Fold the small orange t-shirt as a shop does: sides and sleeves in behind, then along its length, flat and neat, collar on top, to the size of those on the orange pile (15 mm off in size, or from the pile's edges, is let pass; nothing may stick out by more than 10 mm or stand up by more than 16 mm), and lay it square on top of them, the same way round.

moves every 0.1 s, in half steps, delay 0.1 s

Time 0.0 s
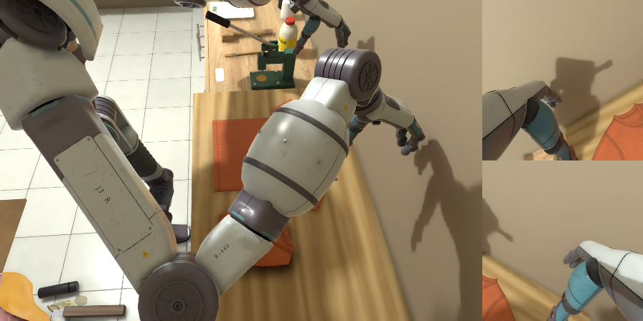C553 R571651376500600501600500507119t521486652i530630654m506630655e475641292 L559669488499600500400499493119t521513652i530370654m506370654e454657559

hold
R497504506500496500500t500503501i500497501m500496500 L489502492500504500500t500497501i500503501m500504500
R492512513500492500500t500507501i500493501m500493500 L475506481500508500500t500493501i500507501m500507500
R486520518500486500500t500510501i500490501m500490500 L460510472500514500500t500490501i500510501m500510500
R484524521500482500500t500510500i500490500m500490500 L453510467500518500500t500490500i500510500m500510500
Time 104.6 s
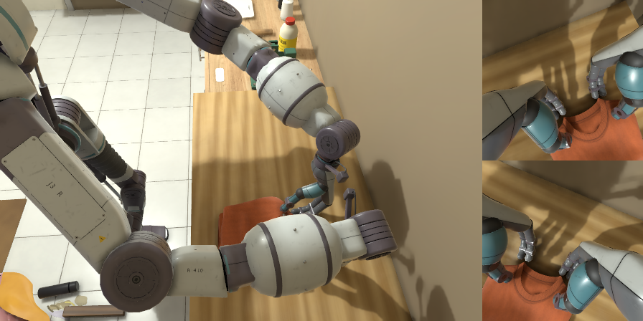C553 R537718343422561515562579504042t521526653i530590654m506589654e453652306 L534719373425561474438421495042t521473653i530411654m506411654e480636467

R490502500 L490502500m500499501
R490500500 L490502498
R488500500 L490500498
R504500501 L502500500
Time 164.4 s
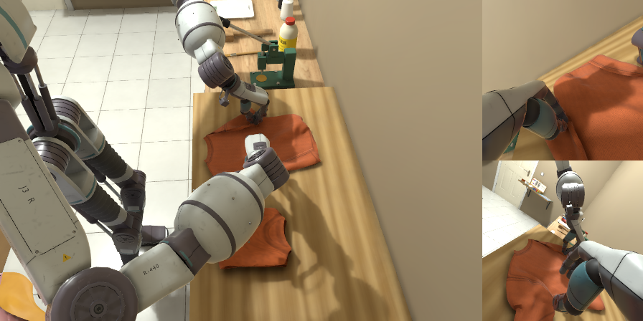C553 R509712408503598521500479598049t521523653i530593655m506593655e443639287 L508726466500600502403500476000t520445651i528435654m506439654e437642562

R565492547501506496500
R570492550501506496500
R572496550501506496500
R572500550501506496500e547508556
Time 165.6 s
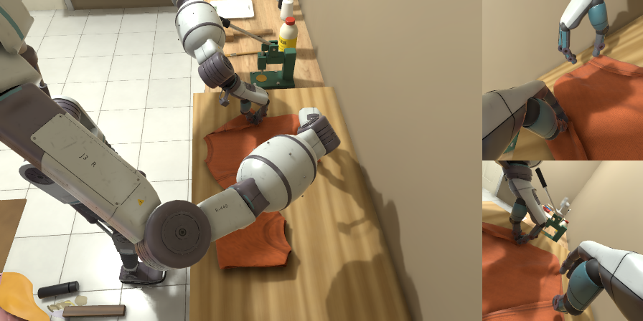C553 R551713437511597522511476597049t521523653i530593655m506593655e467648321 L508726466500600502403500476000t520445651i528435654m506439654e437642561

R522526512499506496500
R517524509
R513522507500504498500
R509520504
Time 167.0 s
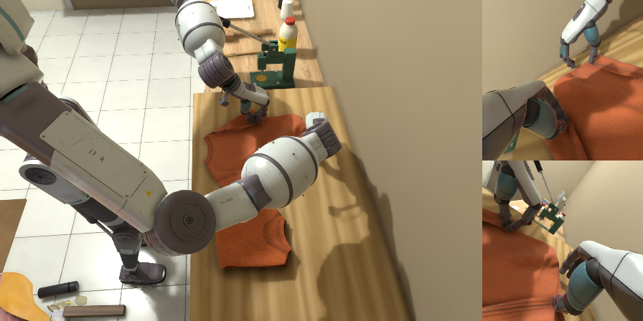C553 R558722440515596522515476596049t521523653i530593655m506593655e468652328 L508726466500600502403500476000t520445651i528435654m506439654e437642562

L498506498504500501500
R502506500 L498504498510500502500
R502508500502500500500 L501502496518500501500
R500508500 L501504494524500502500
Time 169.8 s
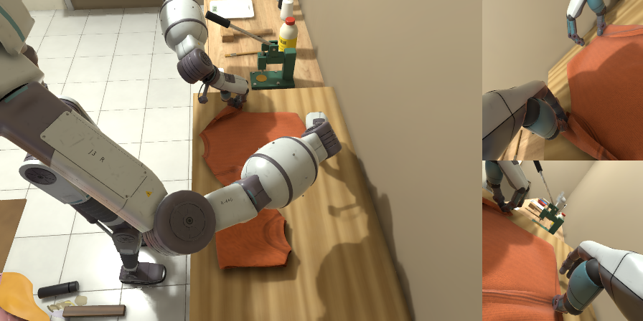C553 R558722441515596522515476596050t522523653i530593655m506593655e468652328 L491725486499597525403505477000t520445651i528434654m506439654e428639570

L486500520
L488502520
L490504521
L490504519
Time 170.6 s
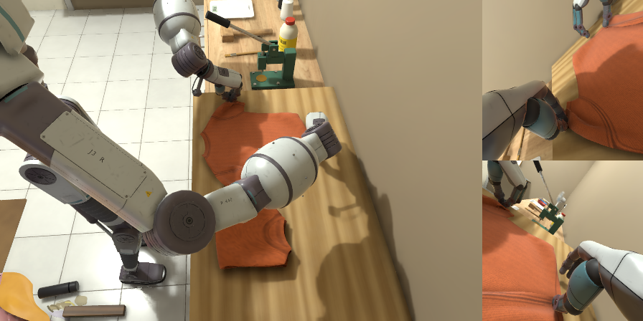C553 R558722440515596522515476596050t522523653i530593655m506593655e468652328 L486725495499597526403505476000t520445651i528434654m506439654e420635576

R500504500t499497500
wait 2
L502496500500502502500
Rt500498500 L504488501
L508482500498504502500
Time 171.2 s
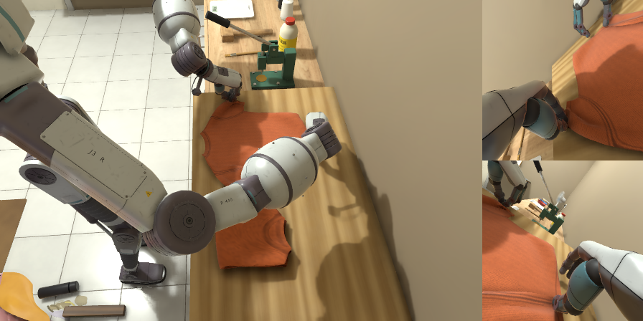C553 R558722440515596522515476596050t521522653i530593655m506593655e468652328 L486725495498597525403504477000t520445651i528434654m506439654e419635576

L513478496498506502500
L520476493500506502500
Rt500498501 L529476487500506502500
L538478481498506502500e526490493
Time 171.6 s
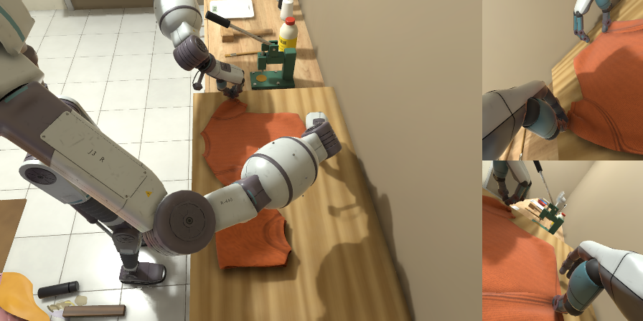C553 R558722440515596522515476596050t521522653i530593655m506593655e468652328 L488721494498597525402503480000t520445651i528434654m506439654e420632577

L547482478498506502500e533492488
L556486474498508502500e536498482
L561490469498508502500t504482492i501514494m500504497e539502477
L565492465498508502500t503489495i502509496m500501498e542504473
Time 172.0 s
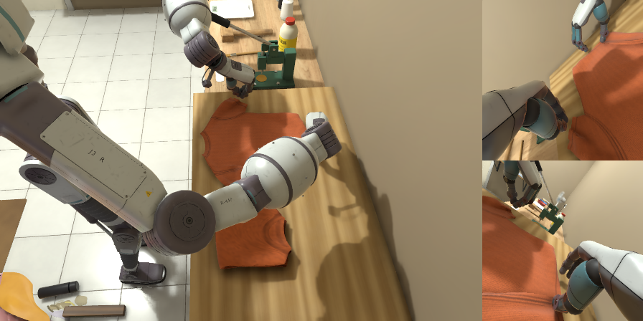C553 R558722440515596522515476596050t521523654i530593655m506593655e468652328 L498717489498597523401502486000t520445651i528434654m506439654e427631574

L568498464498508502500t502497498i501504499m499499500e544506470
L565506465498508502500t501504500i500499500m499497501e542508469
L563508467496508499500e540508469
Rt499498500 L558510470496508499500t500503501m500498501
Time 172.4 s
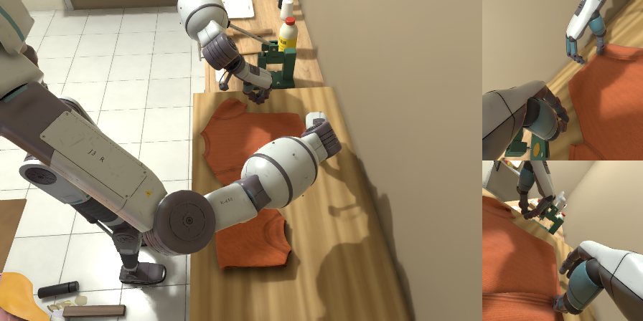C553 R558722440515596522515476596050t521523654i530593655m506593655e468652328 L512716482498597522400499491000t520447651i531434654m505437654e436633568

L552516473498506502500
L547518478498506502500t502490497i500507498m501504498
L538522483498506500500t503479491i499514494m501508496
L527524487498506500500t504474488i499517492m501509495
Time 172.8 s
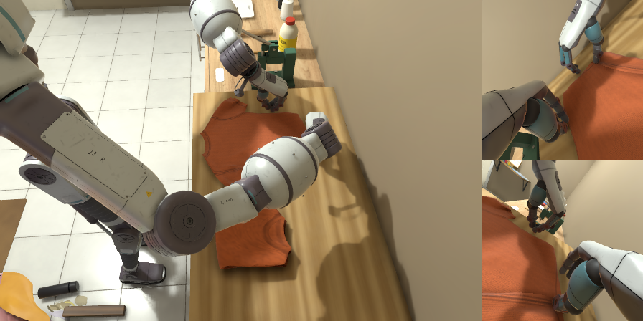C553 R558722440515596522515476596050t521523654i530593655m506593655e468652328 L524719476497598521400498496000t520448651i531434654m505436654e443635561

Rt500498499 L518524491498506500500t503482492i499512495m501505497
L511522496498506500500t502491496i499506498m501502499
L507518497498504500500t501498499i498501500m501500500
L504510501t501497499m500503500
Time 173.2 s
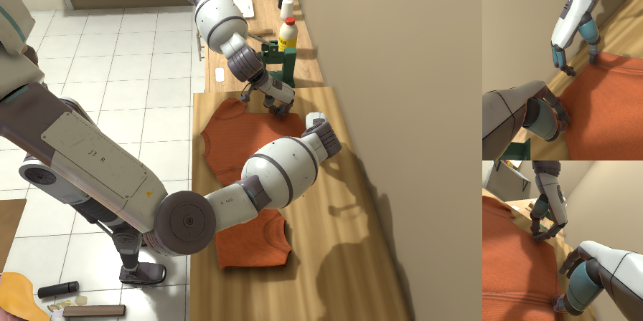C553 R558722440515596522515476596050t521523653i530593655m506593655e468652328 L529724473498598520400498501000t520445650i532435654m505438653e445637558

Rt500499501 L502504500t502485495i499510496m500507498
Lt504476489i499517492m501510495
Lt504476489
Lt504477490i496515493
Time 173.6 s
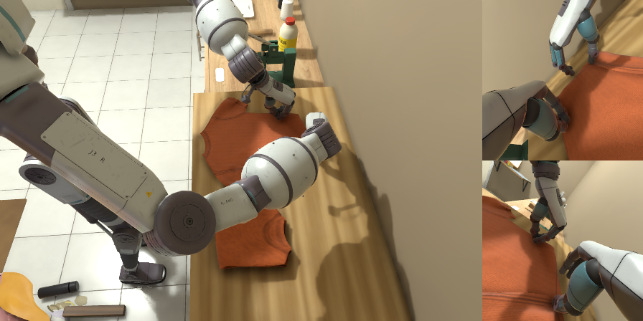C553 R558722440515596522515476596050t521523653i530593655m506593655e468652328 L529725473498598519400498502000t520445650i533436654m505439654e445637558

Lm501508496
L500502500
L500504500t505479491i497517493
L500506500i498517492
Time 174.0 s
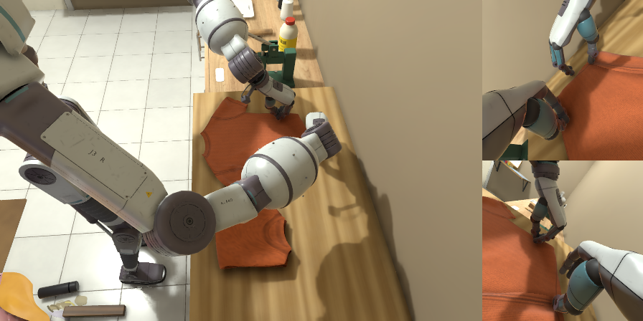C553 R558722440515596522515476596050t521523653i530593655m506593655e468652328 L529726473498598519400498502000t519442650i531435654m505439654e445637558

L500508502
Lm502509495
R500506500500500500500
L498506500
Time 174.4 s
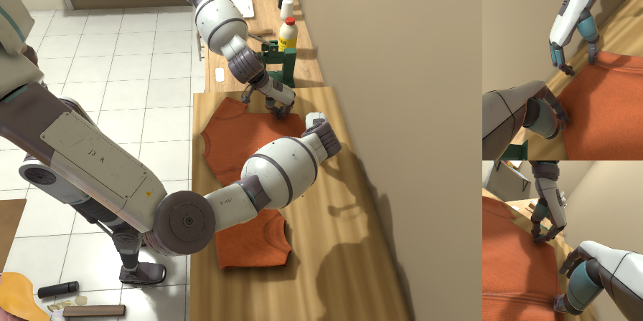C553 R558722440515596522515476596049t521523653i530593655m506593655e468652328 L529726473499598519400498501000t519442650i530435654m505439654e445637558

R503504494
R504504489t501498501 L500504500
R505506483
R506506481 L500504500500500500500
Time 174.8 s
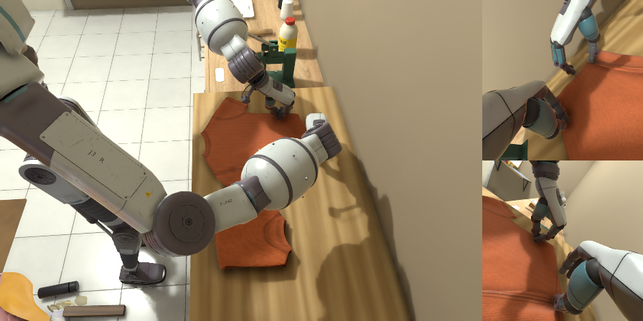C553 R558722439515596522515476596047t521525653i530593655m506593655e468652327 L529726473498598519400498501000t519442650i531435654m506439654e445638558

R506506479t501495500
R506506479
R506508477t500493500
R504508476
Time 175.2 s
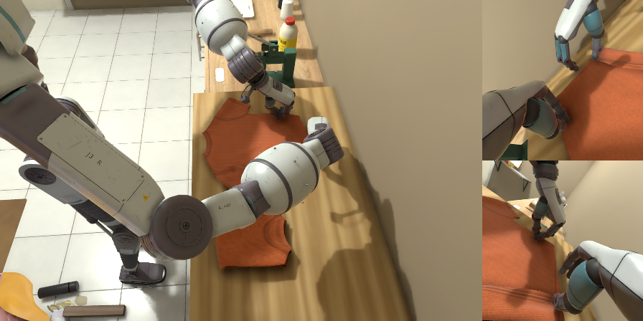C553 R559722435515596522515476596047t523526653i530593655m506593655e467652326 L529726473499598519400499501000t520442650i531435654m506439654e445638558

R504508476t499492501
R505508474t499491501
R505508472t498490501 L500506500
R505510472
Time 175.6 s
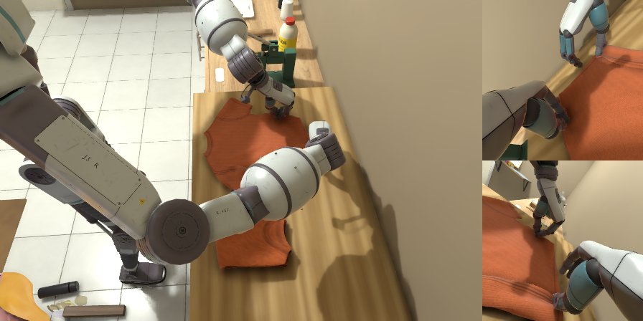C553 R559722431515596522515476596046t523526653i530593655m506593655e466652324 L529726473499598519400499502000t520442650i531435654m506438654e445638558

R503510474t498489501
R503510472t497489501
R505510472t497488501 L500504502
R505512474t497487501
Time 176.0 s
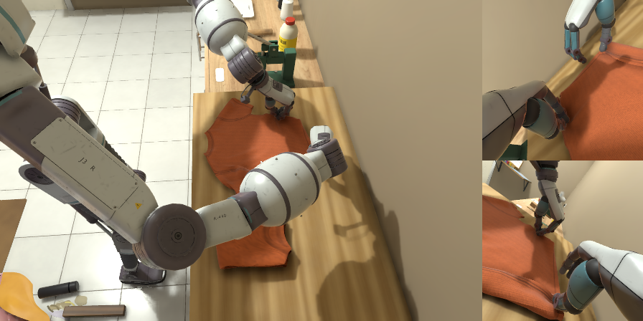C553 R560722426515596522515476596046t522526653i530593655m506593655e464652321 L529726473499598519400499502000t520442650i531435654m506438654e445638558

R504512476
R502510476t497486501 L500506502
R502510476t497485501
R504512480
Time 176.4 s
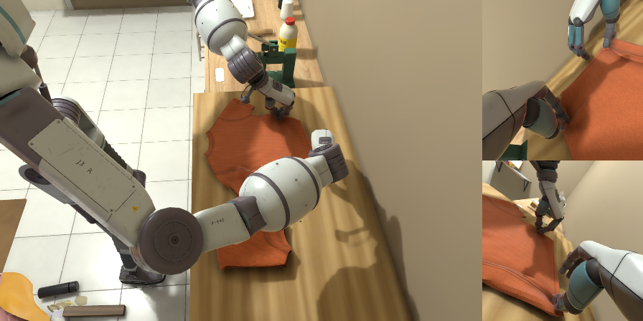C553 R560722422515596522515476596047t521525653i530593655m506593655e463652319 L529726473499598519400499502000t520442650i531435654m506438654e445638558

R503512486t498486500
hold
Rt498486500
Rt499487501
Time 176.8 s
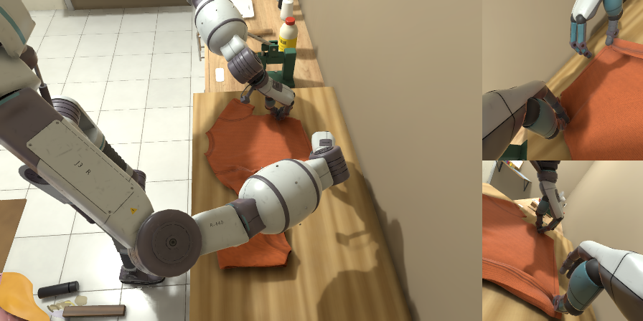C553 R560722421515596522515476596050t520522653i530593655m506593655e463652318 L529726473499598519400499502000t520442650i531435654m506438654e445638558

R503510494
R503508493
R502506490t500488501
R502504490t500490500
R501504492
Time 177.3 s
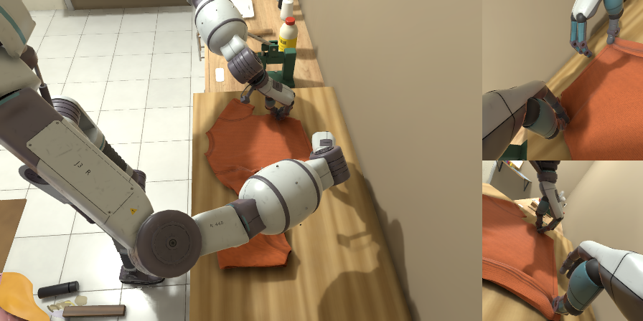C553 R560722420515596522515476596053t520519654i530593655m506593655e463652318 L529726473499598519400499502000t520442650i531435654m506438654e445638558

R501504492t500493500
R502504490t500495500
R502502490t500496500
R501502492t500498500
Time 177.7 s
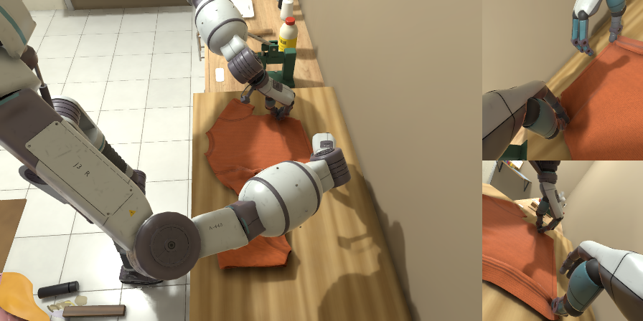C553 R560721418515596522515476596056t521516654i530593655m506593655e462652317 L529726473499598519400499502000t520442650i531435654m506438654e445638558

R501502494t500503500
R499502494t501505500
R500502492t501506500
R500504492t500505500
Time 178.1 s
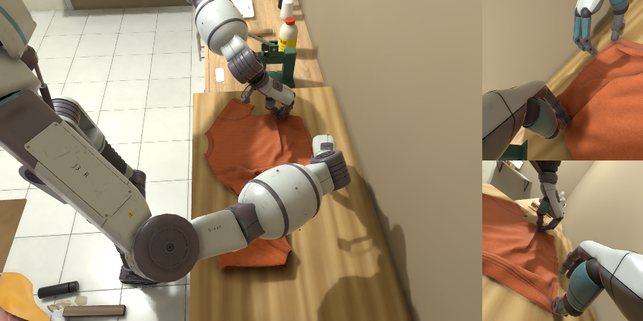C553 R560722417516596522515476596054t521518654i530593655m506593655e461652316 L529726473499598519400499502000t520442650i531435654m506438654e445638558

R501504494 L500506502
R501504494
R499504494
R499506494
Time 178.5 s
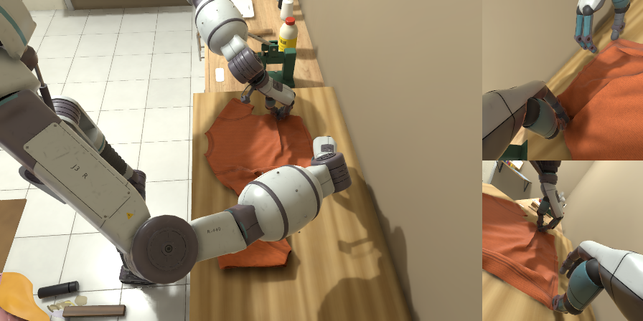C553 R561722415516596522515475596050t521522654i530593655m506593655e461652316 L529726473499598519400499502000t520442650i531435654m506438654e445638558

R499506496
hold
R500506498
hold
Rt500499500
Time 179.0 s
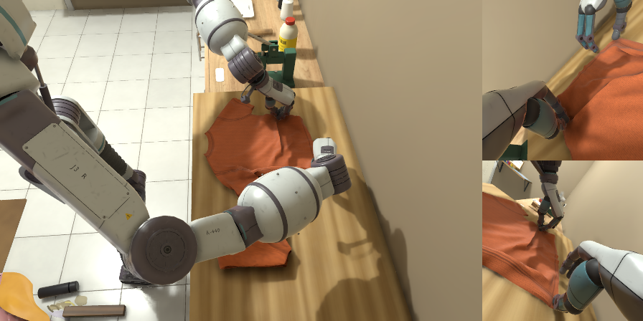C553 R560722415515596522515476596048t521524653i530593655m506593655e461652315 L529726473499598519400499502000t520442650i531435654m506438654e445638558

hold
R500502500t500501500i500498500m500498500 L498504502t505480491i498517492
R500498498t500499500i500499500m500499500 L498500502t504493496i499506496m500499498
R500492498500502500500t501508499i500495499m500497499 L498494502t502516502i500487501m500488500
R500486498498502502500t500501500i500499500m500498500 L498488502500498500500t503525504i500480501m500476501
R498484500498502502500t500502500i500499500m500499500 L496484501t502525504i500483501
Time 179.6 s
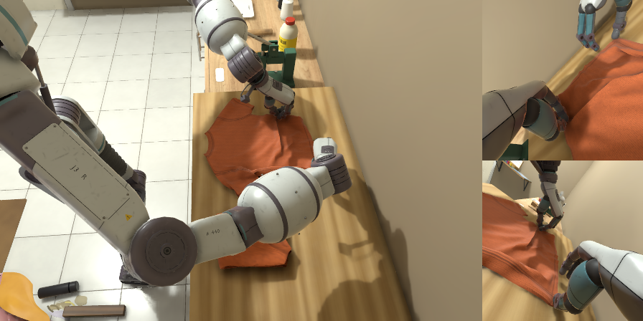C553 R560721414515596521516476596042t522528653i530589654m506591654e461652315 L529725473499598519400498501000t521447650i531428654m506431654e445637559

R498484502497502504500t500511498i500493499m500496499 L493484503502498500500t500519501i499489500m500486500
R497484504497502504500t499500500i500499500m500499500 L489484502502498500500t499510500i499495500
R497482506497504504500t500502500i500499500m500499500 L487482504502496500500
R494484509497504504500t500494501i500503501 L484482507i500499500
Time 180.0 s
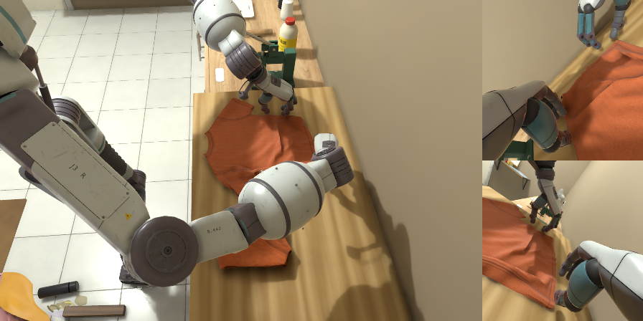C553 R560718414514597519518478596033t522533652i530586654m506588654e462649313 L527721474499598520400499500037t522471653i530413655m506413654e444636560

R493484513495504503500 L480482508502498500500
R493484517495504503500 L476484508502496500500
R492486521495504503500 L472486509e490490512
R489490524497502504500 L470488511502496500500e487488516
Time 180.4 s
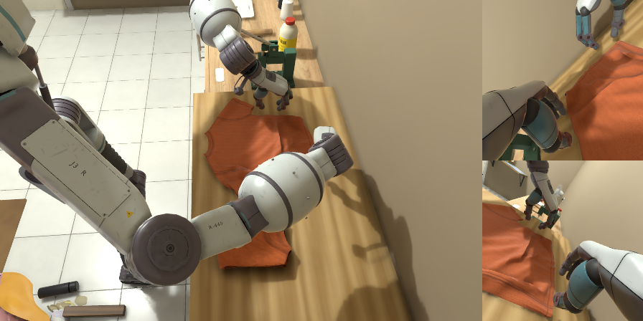C553 R559714417512598516522482596040t521528653i530589655m506588654e463646313 L523717476498598521400499497040t521473653i530412655m506412654e442635562

R488488530497502504500 L467486512502496498500e485490517
R488492532495504503500 L463490513
R487494538495504503500 L461492515502496500500
R488494543495504505500e519490518 L460494517
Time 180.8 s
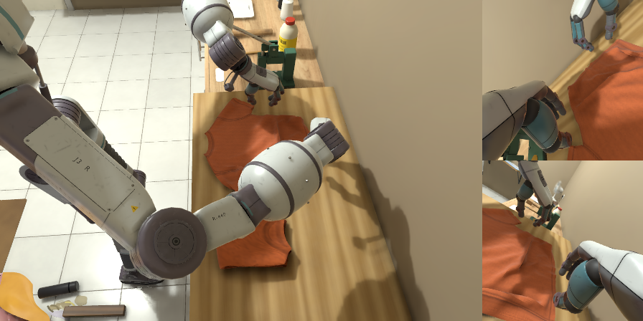C553 R556711424510599512525485596040t521528653i530589655m506588654e465645314 L515714479499598522400500495040t521473653i530412655m506412654e439633566

R488498544495504505500e520490522 L461496515502496500500
R487498546495504503500 L462498517502496500500
R485502548495504503500 L463500515502496500500
R485504550497504504500 L463504515
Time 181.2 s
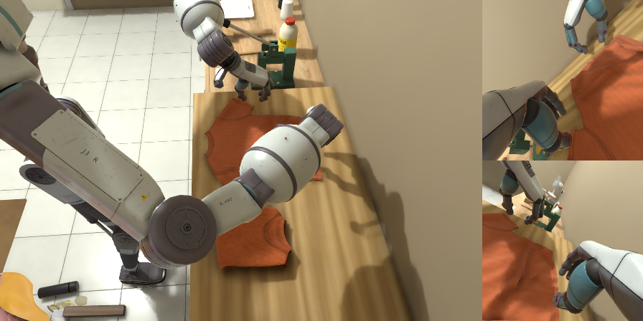C553 R553711434507599509528490595040t521528653i530589655m506588654e469643319 L507713482499597523400501492040t521473653i530412655m506412654e433632570

R489506549497504504500 L464504518502496500500
R491506549495504503500 L468504516502496500500
R491508549495504503500 L471508513502496500500e488496510
R491510549495504503500 L475510514
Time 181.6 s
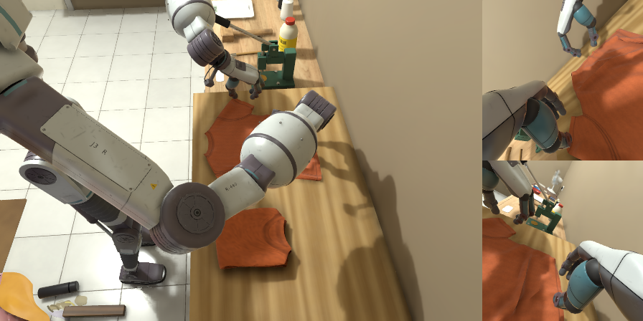C553 R551712444504600505531493595040t521528653i530589655m506588654e473644326 L499714486498597524401501489040t521473653i530412655m506412654e428632573

R491512547 L479510512502498500500
R492510545498502502500 L482512511502498500500
R492512541497504504500e512500535 L486512510502496500500
R495512538 L490510510
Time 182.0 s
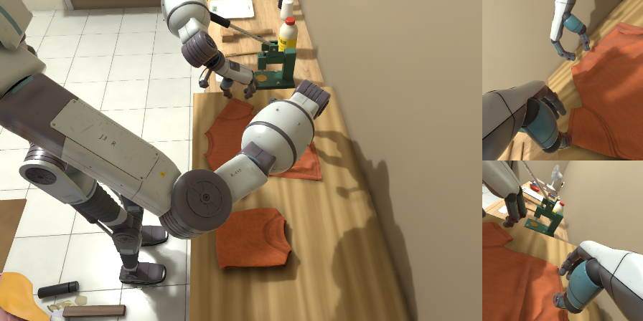C553 R549714454502600503534497594040t521528653i530589655m506588654e475646335 L495716488498597525401501487040t521473653i530412655m506412654e426632575

R497512536498502502500 L494510509
R496514530496502501500 L495514507500498500500
R497508528498502502500 L497510506
R498506520 L497508504502498498500
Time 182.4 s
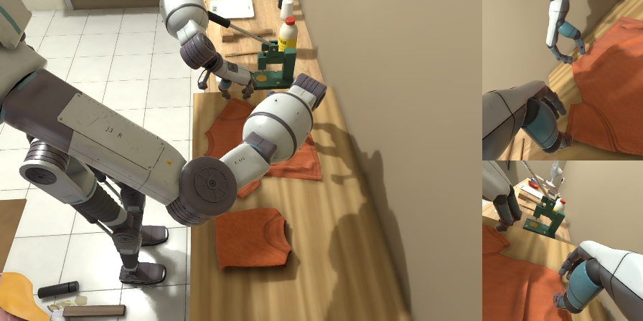C553 R548717462500600501535499594040t521528653i530589655m506588654e478647342 L493718490498597525401501485040t521473653i530412655m506412654e424633575

R498504512
L500502500500500500500
R500500498
hold
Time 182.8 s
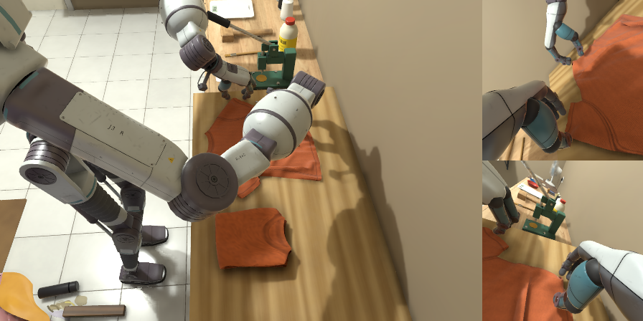C553 R548717464500600501536499593040t521528653i530589655m506588654e478647345 L493719491498597526401502485040t521473653i530412655m506412654e424633575

R500502500
Rt500501500i500499500m500501500
R495500505
R487500514498496500500t500505499i500497499m500499500
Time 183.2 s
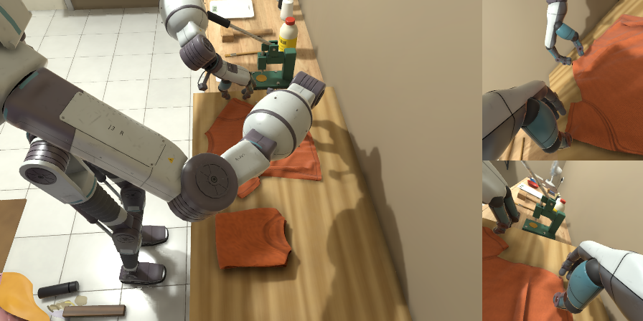C553 R548718464500600501536499593040t521528653i530588655m506589654e478647345 L493719491498597526401502485040t521473653i530412655m506412654e424633575

R481500523498494500500t500501500i500498500
R478500529500494500500t500501500m500501500
R476504528500492500500t500507499i500495499m500499500
R475508526500490500500t500499500i499500500
